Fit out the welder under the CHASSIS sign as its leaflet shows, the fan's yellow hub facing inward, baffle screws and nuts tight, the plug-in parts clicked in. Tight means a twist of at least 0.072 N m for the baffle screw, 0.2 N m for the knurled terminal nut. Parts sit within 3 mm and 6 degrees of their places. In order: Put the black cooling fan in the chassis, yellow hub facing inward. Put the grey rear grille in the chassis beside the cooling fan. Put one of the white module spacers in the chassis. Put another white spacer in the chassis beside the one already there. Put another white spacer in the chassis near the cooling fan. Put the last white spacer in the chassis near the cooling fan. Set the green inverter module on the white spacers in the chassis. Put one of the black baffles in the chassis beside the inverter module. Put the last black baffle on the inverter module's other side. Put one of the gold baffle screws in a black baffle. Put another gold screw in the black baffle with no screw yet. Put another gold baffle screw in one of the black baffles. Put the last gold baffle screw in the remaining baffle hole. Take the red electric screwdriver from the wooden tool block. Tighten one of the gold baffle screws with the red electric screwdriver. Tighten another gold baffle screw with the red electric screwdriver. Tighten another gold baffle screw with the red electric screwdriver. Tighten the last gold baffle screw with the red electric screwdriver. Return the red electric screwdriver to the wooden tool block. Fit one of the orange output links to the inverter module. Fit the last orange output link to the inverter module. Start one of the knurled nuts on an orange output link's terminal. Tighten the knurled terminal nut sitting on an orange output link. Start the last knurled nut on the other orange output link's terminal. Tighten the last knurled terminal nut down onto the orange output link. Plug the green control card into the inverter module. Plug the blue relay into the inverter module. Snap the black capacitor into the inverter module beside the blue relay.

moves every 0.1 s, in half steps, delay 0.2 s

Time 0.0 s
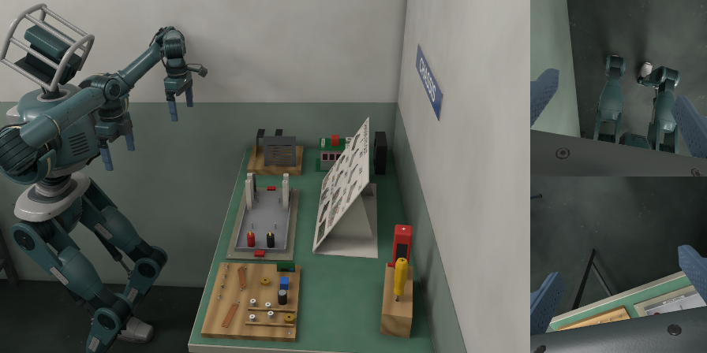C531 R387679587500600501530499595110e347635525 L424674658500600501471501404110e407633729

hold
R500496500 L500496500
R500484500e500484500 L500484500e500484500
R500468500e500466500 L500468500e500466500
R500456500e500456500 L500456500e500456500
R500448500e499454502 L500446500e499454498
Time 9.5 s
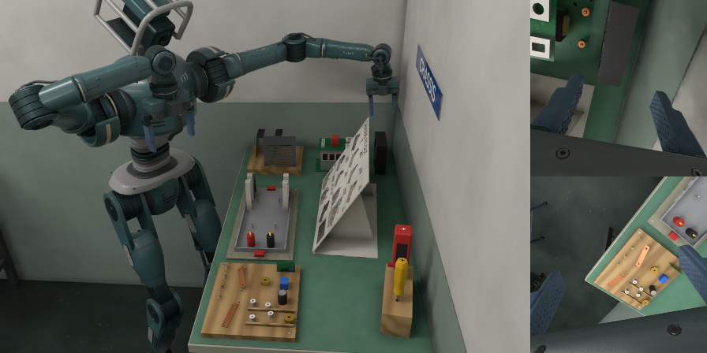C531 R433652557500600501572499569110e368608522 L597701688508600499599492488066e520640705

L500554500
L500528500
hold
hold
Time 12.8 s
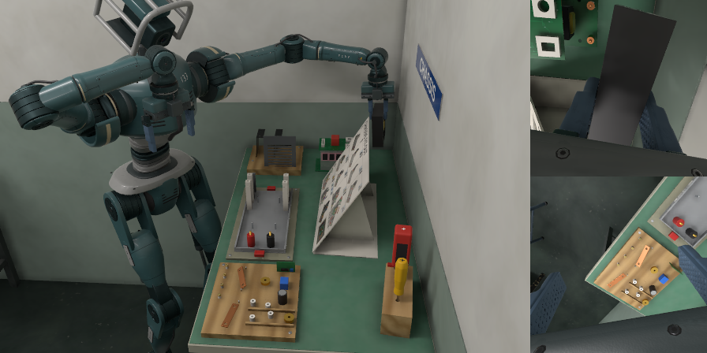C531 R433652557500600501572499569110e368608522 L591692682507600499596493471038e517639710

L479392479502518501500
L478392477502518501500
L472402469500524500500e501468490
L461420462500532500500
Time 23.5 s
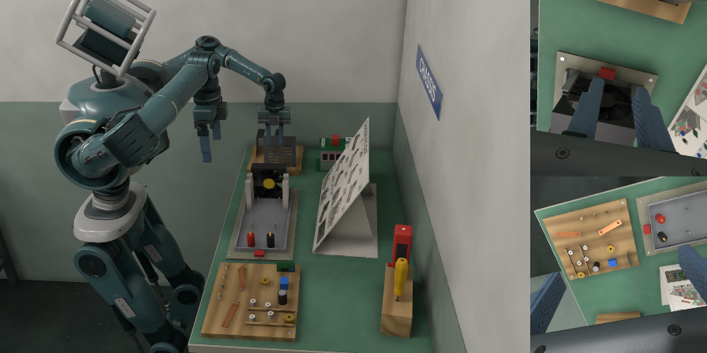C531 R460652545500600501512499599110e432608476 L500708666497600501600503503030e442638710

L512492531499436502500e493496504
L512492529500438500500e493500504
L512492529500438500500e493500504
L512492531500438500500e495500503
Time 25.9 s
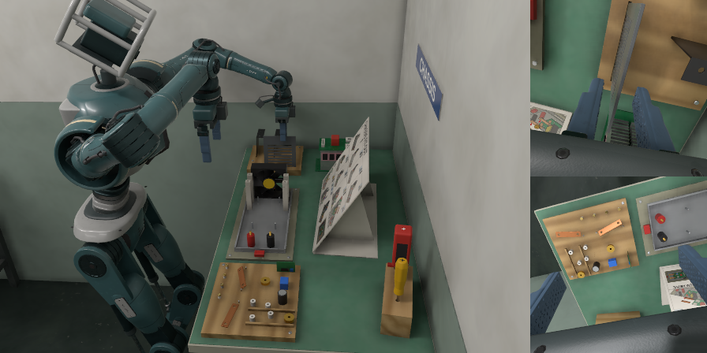C531 R460652545500600501512499599110e432608476 L507718688499600497511503599030e439641712

hold
L500498500500500500470
hold
hold
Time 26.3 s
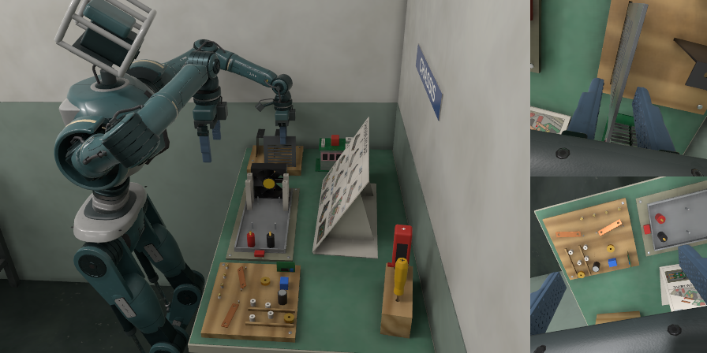C531 R460652545500600501512499599110e432608476 L507720688499600497511503599030e439641712

hold
hold
hold
hold
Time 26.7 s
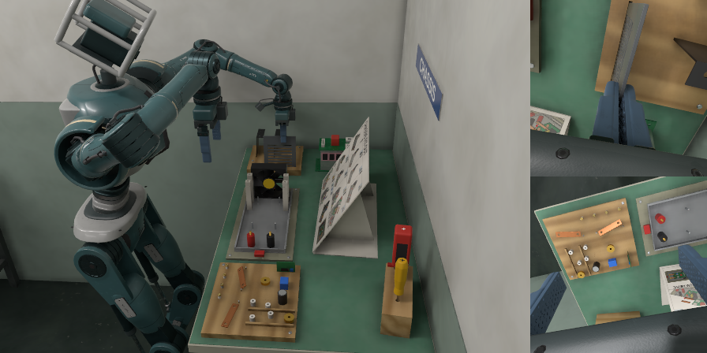C531 R460652545499600501512499599110e432608476 L507720688499600497511503599002e439641712

hold
L500478500
L501454498
L498442487
L491442468
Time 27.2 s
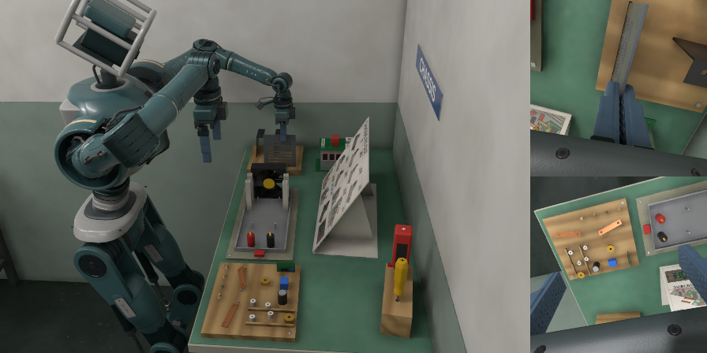C531 R460652545499600501512499599110e432608476 L507715688500600497511503599002e438640712

L486446442502500501500e506480495
L482448420504500501500e513476491
L479450408e521474485
L479452408502500501500
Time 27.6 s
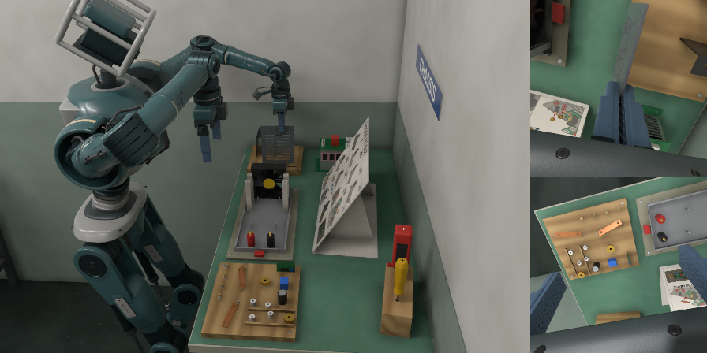C531 R460652545499600501512499599110e432608476 L505703677500600499511501599002e439637712

L478452410502500501500
L480454413502502501500
L484478435
L491498458500500500500
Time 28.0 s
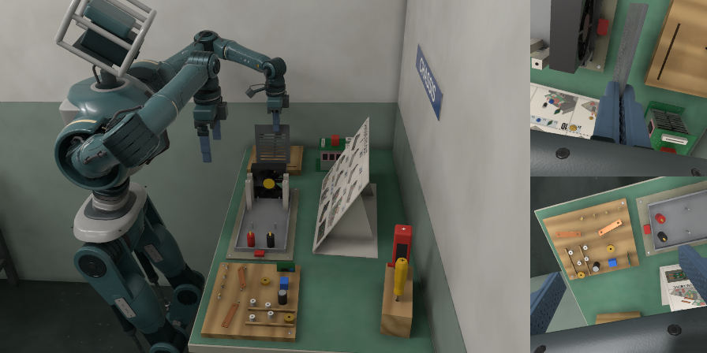C531 R460652545499600501512499599110e432608476 L500693657500600501511499599002e445631707

L497506482
hold
L498500499
hold
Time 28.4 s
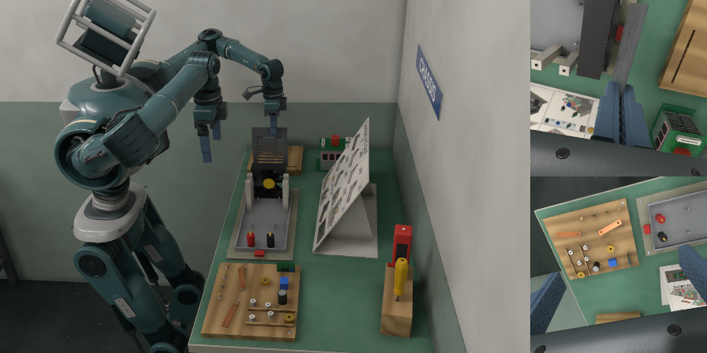C531 R460652545499600501512499599110e432608476 L499693652500600501511499599002e447630705

L501502498
L499508489
L495514480
L494516479502500501500
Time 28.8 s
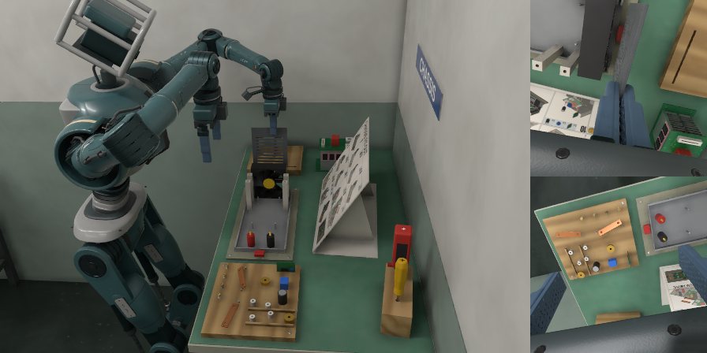C531 R460652545500600501512499599110e432608476 L499694651500600501511499599002e448630705

L496514486
L498514493
L501516498
L500516500
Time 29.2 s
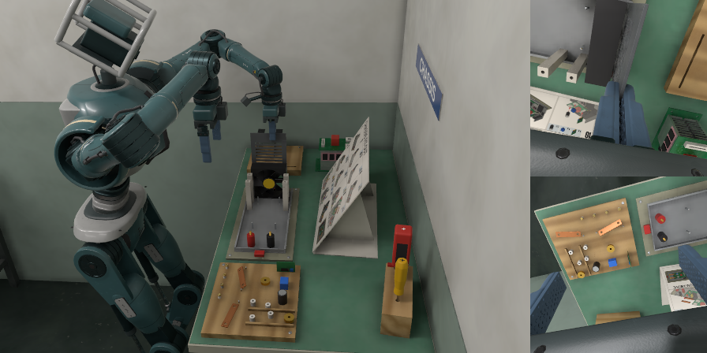C531 R460652545499600501512499599110e432608476 L498697647500600501511499599002e450631704

L500514500
L500508500
hold
hold
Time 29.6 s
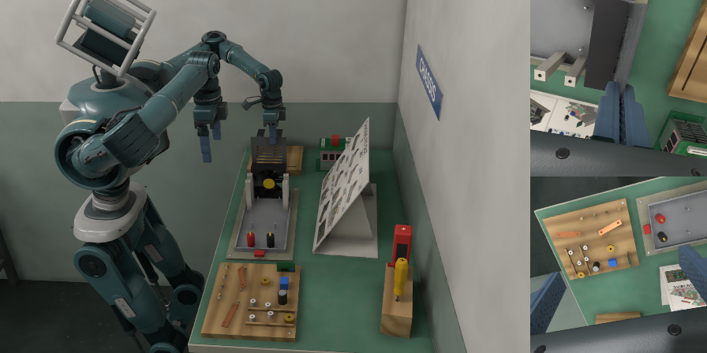C531 R460652545499600501512499599110e432608476 L498700647500600501511499599002e450632703

L500526500
L499552502e507510496
L499566502500498500500
L500564500
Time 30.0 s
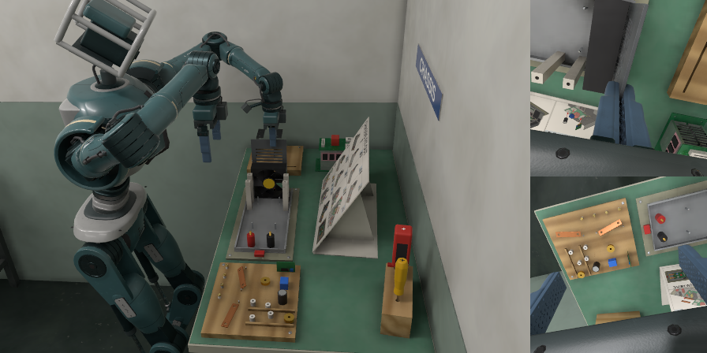C531 R460652545500600501512499599110e432608476 L498706648500600502511498599002e451633703

L500554500
L500536500
L500518500
hold
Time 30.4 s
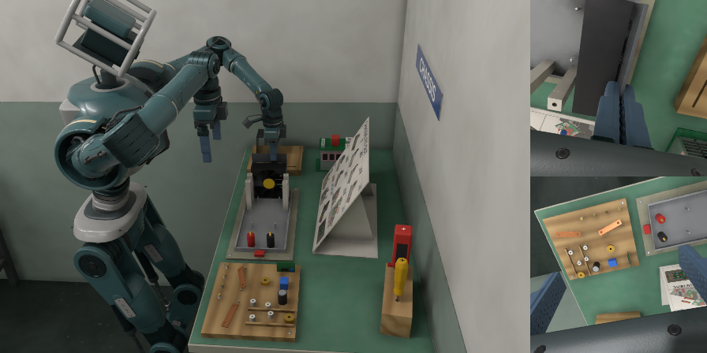C531 R460652545500600501512499599110e432608476 L498717648500600502510498599002e453637702

hold
hold
L499510502500500500514
hold
hold
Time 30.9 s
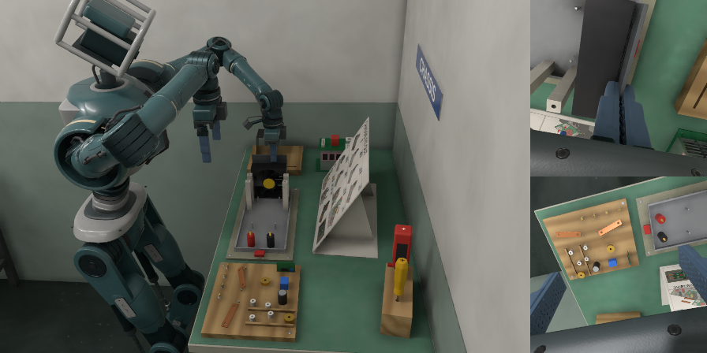C531 R460652545500600501512499599110e432608476 L498717648500600502510498599002e453637702

hold
L499494498
L499472498
L503450503500504500500
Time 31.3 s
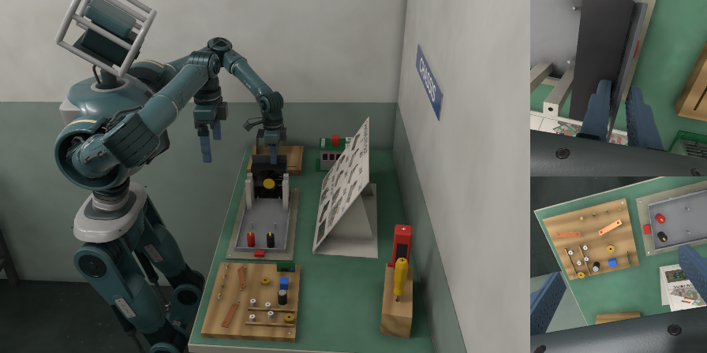C531 R460652545499600501512499599110e432608476 L498718648500600502510498599016e453637702

L514444523500522500500
L525452543500540500500
L534466556500552500500
L537480565500558500500e484498512
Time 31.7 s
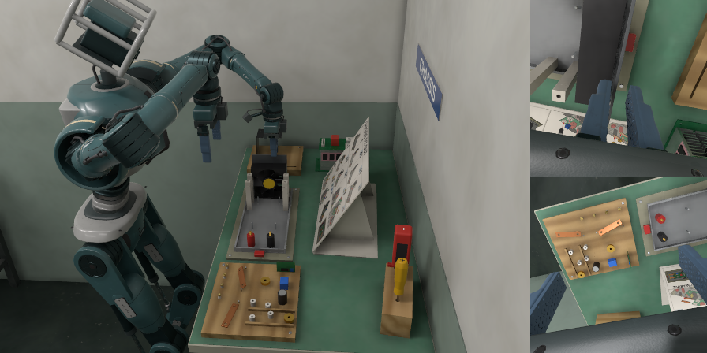C531 R460652545500600501512499599110e432608476 L500708651500600502521498598016e450635704

L541484568500562500500e487496509
L539484566500562500500e492500506
L541486566502564499500e494504505
L539486566502562499500e498500501
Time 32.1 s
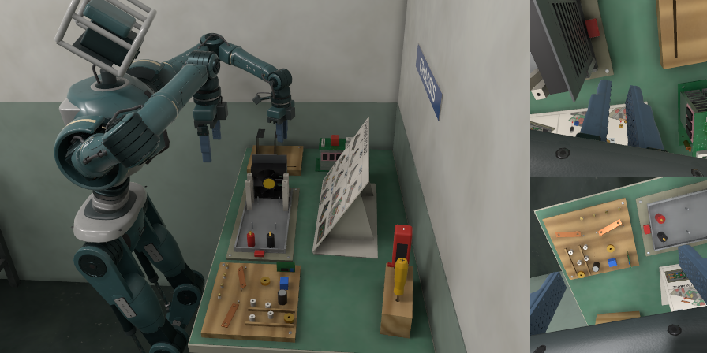C531 R460652545500600501512499599110e432608476 L508703665500600501560499580016e447634706

L541486568500562500500e501496498
L541484566500562500500e506498495
L539484566502562499500
L536486563502560499500
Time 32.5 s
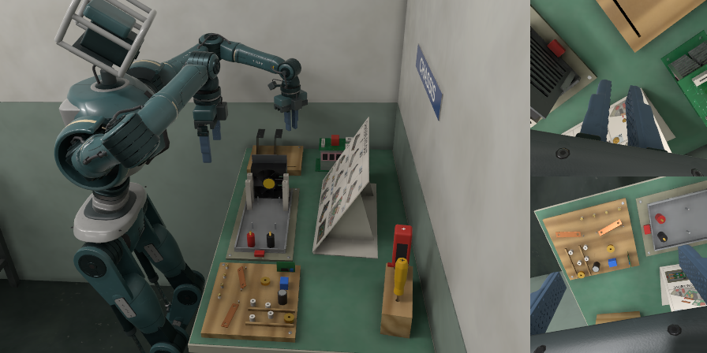C531 R460652545499600501512499599110e432608476 L517700679500600501590499544016e447634706

L531488551502550501500
L524490538502538501500
L513494520501520498500
L504500507501506498500
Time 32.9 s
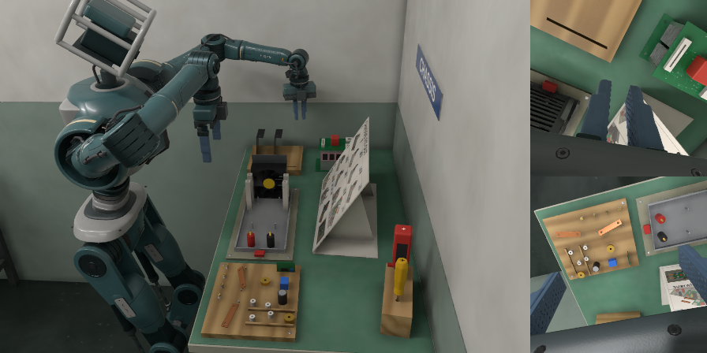C531 R460652545500600501512499599110e432608476 L524697691500600501600500506016e450635704

hold
L500500500
B500501499
B503505496
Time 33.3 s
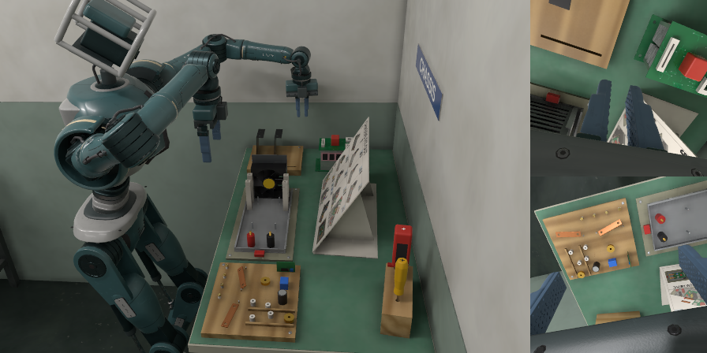C531 R460652545500600501512499599110e432608476 L525697693501600501600499500016e450635704

B507512489
B511520482
B515526477
B517530474
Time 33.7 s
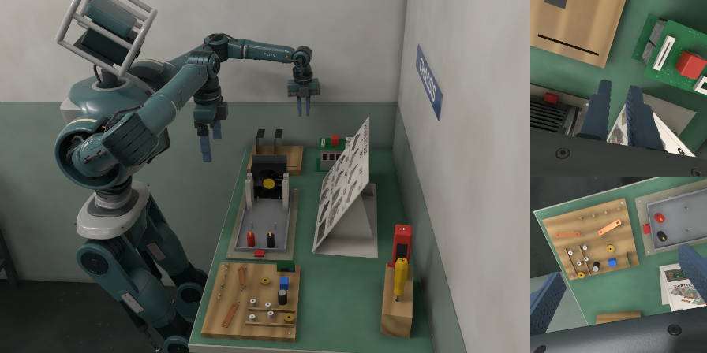C531 R461652546500600501514499599110e431608479 L529696693501600501600499498016e457635706

B517530473
B515526476
B511520482
B507512489
